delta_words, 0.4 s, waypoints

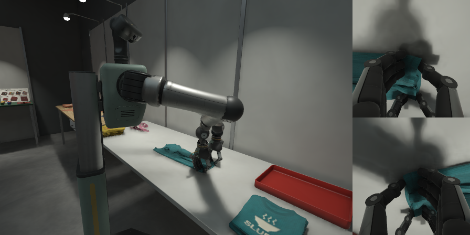R 163 514 915, 6 99 11, -67 -4 74, 23, tips 0 -21 145, 23 20 146, 0 20 146, -23 20 146. L 242 513 1003, -8 100 -2, 67 4 -75, 23, tips 0 21 145, 23 -19 147, 0 -20 146, -23 -20 147. Base. Camera 533, 0 22 98, 100 -1 0

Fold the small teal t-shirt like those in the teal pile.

R right 1 down 2 near 2 tipright 1 close 14t500507500i500493500m500493500r500494500 L right 1 down 3 near 1 tipaway 0 close 13t500492500i500508500m500506500r500507500 B500500500
